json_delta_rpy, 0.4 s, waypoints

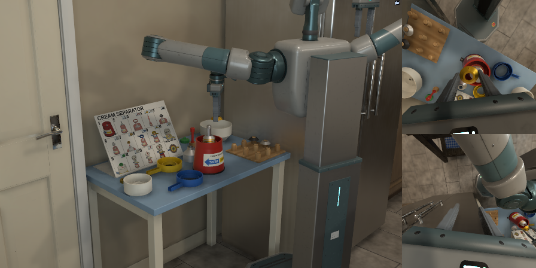R 132 -396 618, 0 0 -100, 0 100 0, 60. L 402 221 240, -1 0 -100, -77 64 1, 57. Base. Camera -1439 1388 883, 82 -48 -32, -51 -86 0

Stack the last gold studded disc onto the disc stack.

{"right": {"position": {"x": 0.3, "y": 0.8, "z": 0.4}, "rotation": {"roll": -0.1, "pitch": -0.1, "yaw": 0.0}}, "left": {"position": {"x": -1.1, "y": 44.4, "z": -18.5}, "rotation": {"roll": 0.5, "pitch": 0.1, "yaw": 0.1}, "grip": 0.41}, "base": {"forward": 0.0, "left": -0.1, "turn_left": 0.0}}
